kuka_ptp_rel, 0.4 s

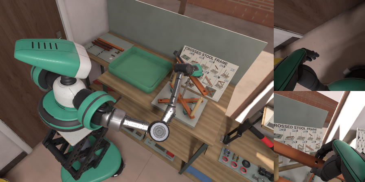R joints 76 70 -36 96 55 -75 54, 604 -439 1165, 42 14 -90, 79 -55 28, 24, tips 15 24 124, 23 62 126, 7 62 125, -10 43 56, -22 42 51. L joints -8 10 5 24 12 -20 97, -5 334 321, 5 -47 -88, 40 -80 45, 96, tips 15 12 123, 21 -106 124, 4 -106 125, -13 -107 122, -28 -104 102. Torso joints 232. Base. Camera -214 -608 1829, 54 38 -75, 62 -78 6

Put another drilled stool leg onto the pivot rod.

R: PTP_REL {A1 -1.07, A2 0.16, A3 -0.17, A4 -0.12, A5 -0.45, A6 1.42, A7 0.29}
R: GRIP(8.8)
L: PTP_REL {A1 0.04, A2 0.01, A3 0.00, A4 -0.09, A5 0.07, A6 0.06, A7 -0.08}
